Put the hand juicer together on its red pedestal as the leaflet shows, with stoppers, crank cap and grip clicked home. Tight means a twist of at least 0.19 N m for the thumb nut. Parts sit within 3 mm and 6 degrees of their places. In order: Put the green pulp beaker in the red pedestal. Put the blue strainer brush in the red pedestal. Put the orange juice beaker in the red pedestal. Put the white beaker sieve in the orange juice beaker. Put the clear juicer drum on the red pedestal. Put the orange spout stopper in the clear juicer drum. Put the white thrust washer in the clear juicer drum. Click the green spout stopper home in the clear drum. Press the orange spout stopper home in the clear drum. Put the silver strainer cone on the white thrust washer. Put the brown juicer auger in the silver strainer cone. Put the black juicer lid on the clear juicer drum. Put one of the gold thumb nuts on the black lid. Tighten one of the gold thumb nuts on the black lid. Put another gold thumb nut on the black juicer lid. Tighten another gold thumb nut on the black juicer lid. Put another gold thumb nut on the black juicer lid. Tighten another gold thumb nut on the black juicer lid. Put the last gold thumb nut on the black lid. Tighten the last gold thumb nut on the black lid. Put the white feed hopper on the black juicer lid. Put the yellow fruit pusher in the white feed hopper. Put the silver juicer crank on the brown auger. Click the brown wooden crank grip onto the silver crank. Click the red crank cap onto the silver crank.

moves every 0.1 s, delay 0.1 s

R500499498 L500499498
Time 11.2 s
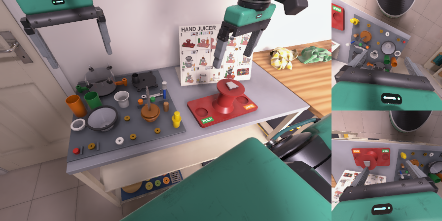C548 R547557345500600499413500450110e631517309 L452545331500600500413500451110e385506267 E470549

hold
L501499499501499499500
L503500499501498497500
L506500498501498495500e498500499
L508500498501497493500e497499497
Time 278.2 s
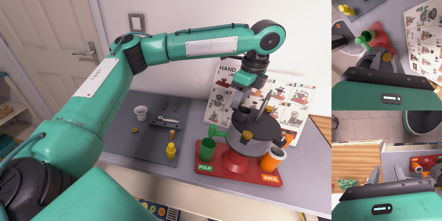C540 R650555268500600499401500512042e646533181 L564580351502600499562499579035e472540365 E536540

L498499500500442500500e500492498
L498499499500442500500
L498499500500442500500e500492498
L499499500500442500500
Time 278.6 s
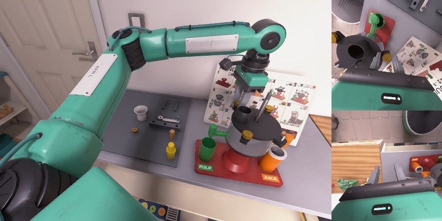C540 R650555268500600499401500512042e646533181 L564579351501600500488501599035e471537364 E536540

L499499500500442500500
L499499499500442499500e500492498
L498499499500442499500
L497498500500442500500e500490497
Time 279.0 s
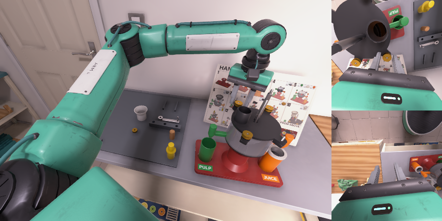C540 R650555268500600499401500512042e646533181 L564579351502600500416501554035e471533363 E536540

L498499500500442500500
L499499499500442500500
L499499500500443500500e501491497
L499499500500442499500
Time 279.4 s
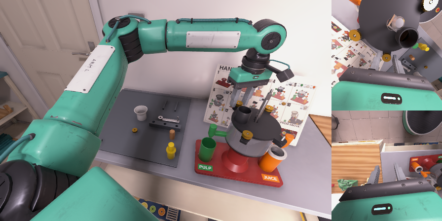C540 R650555268500600499401500512042e646533181 L564579351501600500409501458035e470528362 E536540

L498499499500446499500e500489496
L498499500500466500500
hold
hold
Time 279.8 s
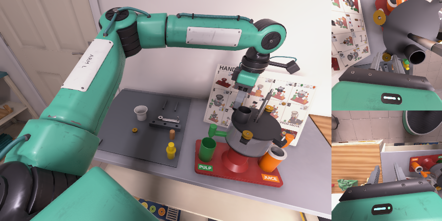C540 R650555268500600499401500512042e646533181 L564579351501600499442500418035e470525361 E536540

hold
L498499500500504500481
L498499500500511500500
L499499500500530499500
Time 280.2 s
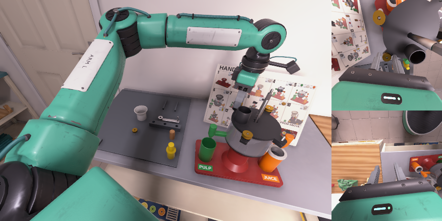C540 R650555268500600499401500512042e646533181 L564579352501600499436500423025e470525361 E536540

L499499500500548499500
L499499500500556500500e502510503
L499499499500557500500
L499499499500558500500
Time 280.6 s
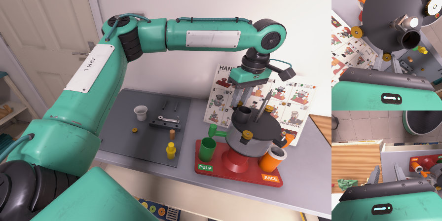C540 R650555268500600499401500512042e646533181 L564579352501600499402501482025e470529362 E536540

L498499499500558500500e501511503
L498499499500558500500
L498499499500558500500e502509502
L499499499500557500500
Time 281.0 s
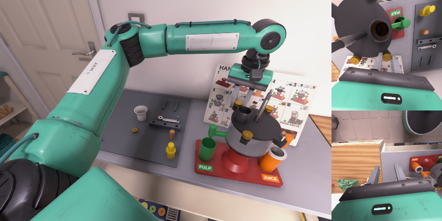C540 R650555268500600499401500512042e646533181 L564579351501600500424501565025e471533363 E536540

L499499500500558500500e503510502
L499499500500558500500
L498499500500558500500e503507501
L498499500500558500500
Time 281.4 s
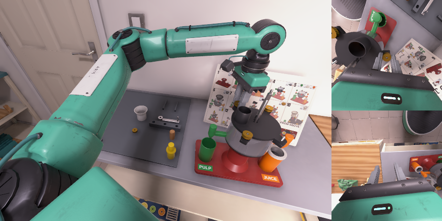C540 R650555268500600499401500512042e646533181 L564579351501600500502500600025e471537364 E536540

L498499500500557500500
L499499500500558500500e503507501
L499500500500558500500
L499500500500558500500e504505500
